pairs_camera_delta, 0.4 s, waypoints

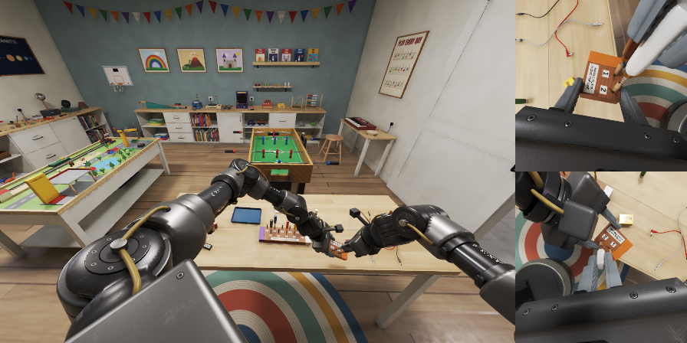R 331 276 638, -18 55 81, 79 -42 46, 13. L 316 322 734, 62 62 48, -30 76 -58, 60. Camera 771, 0 -85 -53

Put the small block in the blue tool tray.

R: position x=-2 y=+7 z=+10 rotation rx=+0.0 ry=+0.1 rz=+0.0 grip=-13 | L: position x=+0 y=-2 z=-2 rotation rx=-0.3 ry=+0.2 rz=-0.2 grip=-10
